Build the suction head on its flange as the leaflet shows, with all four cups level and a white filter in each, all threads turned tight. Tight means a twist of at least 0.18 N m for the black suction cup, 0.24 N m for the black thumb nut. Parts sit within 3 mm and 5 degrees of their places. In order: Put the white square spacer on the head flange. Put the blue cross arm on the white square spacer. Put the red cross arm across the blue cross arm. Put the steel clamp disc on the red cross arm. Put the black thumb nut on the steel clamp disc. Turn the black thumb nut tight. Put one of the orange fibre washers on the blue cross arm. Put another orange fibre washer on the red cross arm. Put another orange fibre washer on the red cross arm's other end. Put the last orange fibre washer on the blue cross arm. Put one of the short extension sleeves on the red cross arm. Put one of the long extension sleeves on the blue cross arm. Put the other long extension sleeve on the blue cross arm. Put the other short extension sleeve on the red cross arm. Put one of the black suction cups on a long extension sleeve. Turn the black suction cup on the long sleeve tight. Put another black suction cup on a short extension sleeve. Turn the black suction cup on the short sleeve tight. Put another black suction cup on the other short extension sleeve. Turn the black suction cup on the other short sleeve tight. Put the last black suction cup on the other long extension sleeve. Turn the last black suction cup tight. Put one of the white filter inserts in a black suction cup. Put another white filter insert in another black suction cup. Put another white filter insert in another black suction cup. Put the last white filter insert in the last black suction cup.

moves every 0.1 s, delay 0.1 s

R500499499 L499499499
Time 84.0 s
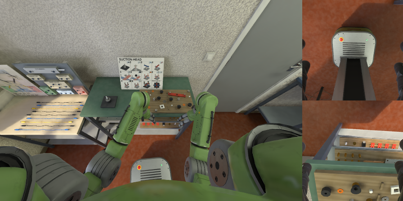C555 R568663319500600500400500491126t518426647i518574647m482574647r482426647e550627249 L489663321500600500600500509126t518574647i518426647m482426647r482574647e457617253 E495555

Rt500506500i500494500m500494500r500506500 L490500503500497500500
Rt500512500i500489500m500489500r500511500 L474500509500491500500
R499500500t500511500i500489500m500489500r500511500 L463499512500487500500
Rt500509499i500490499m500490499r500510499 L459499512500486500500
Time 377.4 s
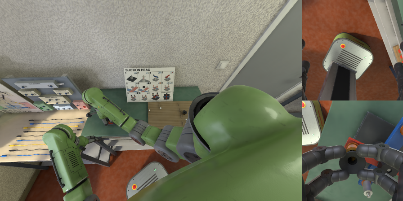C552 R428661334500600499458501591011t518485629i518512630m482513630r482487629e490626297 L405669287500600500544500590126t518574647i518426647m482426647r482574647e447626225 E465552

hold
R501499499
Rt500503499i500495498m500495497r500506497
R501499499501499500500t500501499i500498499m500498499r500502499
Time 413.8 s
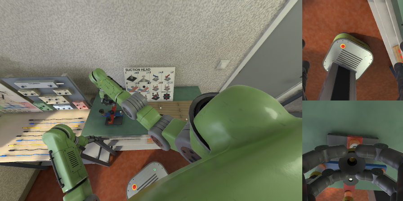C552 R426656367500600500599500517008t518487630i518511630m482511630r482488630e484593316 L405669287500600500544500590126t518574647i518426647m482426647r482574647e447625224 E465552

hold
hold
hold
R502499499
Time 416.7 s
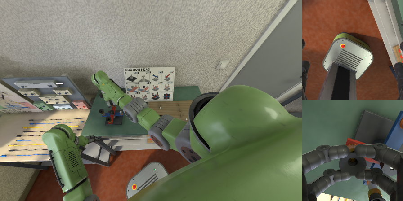C552 R427661368500600500529500404005t518489629i518510630m482510630r482490630e484602316 L405669287500600500544500590126t518574647i518426647m482426647r482574647e447625225 E465552

R500498499500558500500
R500498499500558500500
R500498499500558500500
R500498499500558500500
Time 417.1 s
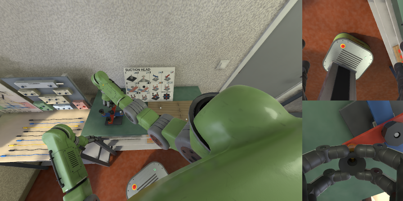C552 R427661368500600500449500414005t518489630i518510630m482509630r482490630e484605316 L405669287500600500544500590126t518574647i518426647m482426647r482574647e447625224 E465552

R500498499500558500500
R500498499500558500500
R500498499500558500500
R500498499500558500500
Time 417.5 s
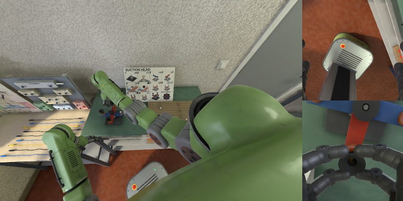C552 R427661368500600500402500480005t518488630i518510630m482509630r482490630e484607316 L405669287500600500544500590126t518574647i518426647m482426647r482574647e447625224 E465552

R500498499500558500500
R500498499500558500500
R500498498500557500500
R500498498500556500500
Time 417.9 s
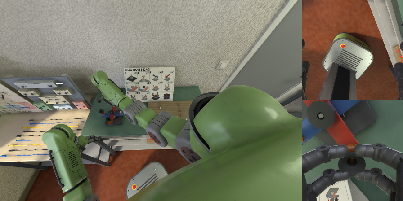C552 R427661368500600500419500559005t518488630i518509630m482509630r482490630e484608316 L405669287500600500544500590126t518574647i518426647m482426647r482574647e447625224 E465552

R500498498500548500500
R500498498501537500500
R500498498501521500500
hold
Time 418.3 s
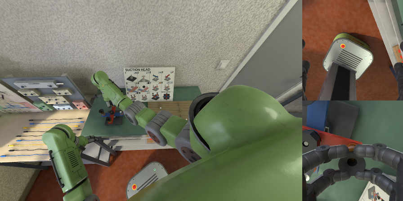C552 R427661368500600500469500595005t518489630i518509630m482509630r482490630e483610316 L405669287500600500544500590126t518574647i518426647m482426647r482574647e447625224 E465552

hold
hold
R501499499500500500500
hold
Rt500505498i500492496
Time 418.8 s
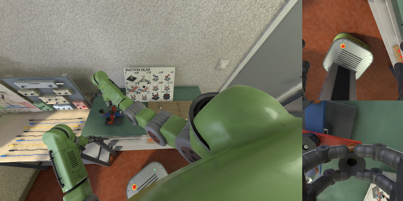C552 R427661368500600500472500596005t518489630i518509630m482509630r482490630e484610316 L405669287500600500544500590126t518574647i518426647m482426647r482574647e447625224 E465552

hold
R501499499500500500500
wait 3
R500499498500499500500t500503499i500494498m500494497r500507497
R500498498500497500500t500501499i500498499m500498499r500502499
R500498498500496500500t500499500i500501500m500501500r500499500
